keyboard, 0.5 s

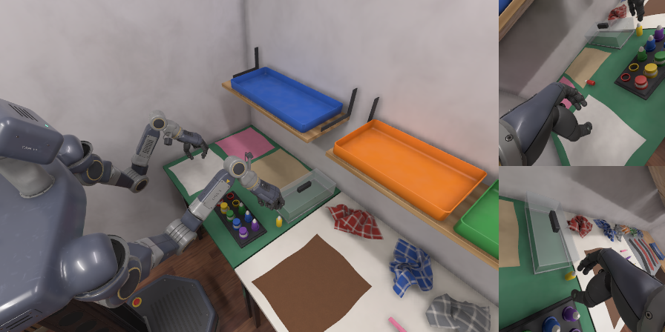R 31 792 600, 0 100 0, 98 0 -18, 40, tips 15 19 125, 24 74 125, 6 75 125, -10 40 66, -21 39 60. L -278 743 846, 0 100 -1, -97 0 -25, 33, tips 15 -22 124, 24 -70 125, 6 -70 125, -10 -40 66, -21 -39 60. Base. Camera 915, -4 69 72, 100 6 0

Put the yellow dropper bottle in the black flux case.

R> d21 s8 e15 x1
